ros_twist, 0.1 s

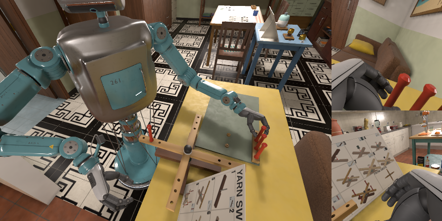R 520 -206 141, 40 66 -64, 85 -52 0, 39, tips 15 20 124, 21 74 125, 4 74 125. L 632 397 73, 73 -55 -40, -60 -80 1, 26, tips 15 -26 124, 21 -67 126, 4 -67 125. Base. Camera 759 -207 678, -60 41 -69, 59 81 -4

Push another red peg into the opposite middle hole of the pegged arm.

right_twist: {linear: {x: 0.000, y: 0.000, z: 0.000}, angular: {x: 0.00, y: 0.00, z: 0.00}}
right_gripper: {position: 0.039}
right_thumb: {thumb_x: 0.000, thumb_y: 0.000, thumb_z: 0.000}
right_index: {index_x: 0.000, index_y: 0.000, index_z: 0.000}
right_middle: {middle_x: 0.000, middle_y: 0.000, middle_z: 0.000}
left_twist: {linear: {x: 0.000, y: -0.005, z: 0.001}, angular: {x: 0.00, y: -0.04, z: 0.00}}
left_gripper: {position: 0.024}
left_thumb: {thumb_x: 0.000, thumb_y: -0.028, thumb_z: -0.004}
left_index: {index_x: 0.000, index_y: 0.030, index_z: 0.000}
left_middle: {middle_x: 0.000, middle_y: 0.020, middle_z: 0.000}
cmd_vel: {linear: {x: 0.000, y: 0.000}, angular: {z: 0.00}}
